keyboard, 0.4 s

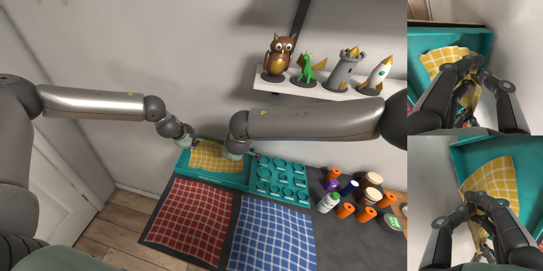R 118 545 481, 9 81 58, -31 57 -76, 0, tips 0 -9 145, 23 -8 143, 0 7 149, -23 -4 144. L -49 545 536, 26 81 52, 19 -57 80, 0, tips 0 5 145, 23 6 143, 0 -11 150, -23 4 144. Base. Camera 651, 0 69 72, 100 0 0

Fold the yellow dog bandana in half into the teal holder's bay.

R> d7 f18 w20 k1 L> d7 f19 w19 k1 j1
